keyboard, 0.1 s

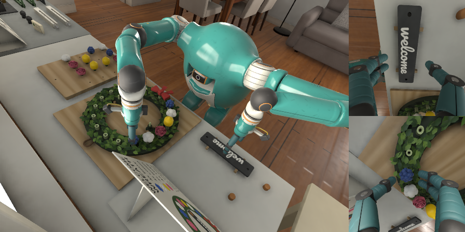R -57 550 396, 0 100 -1, -13 1 99, 47, tips 0 -32 145, 12 32 146, -12 32 147. L 321 570 407, 1 100 0, -68 1 -73, 80, tips 0 49 146, 12 -48 147, -12 -48 147. Base. Camera 1413, 12 74 67, 99 -16 0

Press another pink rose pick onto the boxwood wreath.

R> a13 r9 w16 z17 index 0 1 0
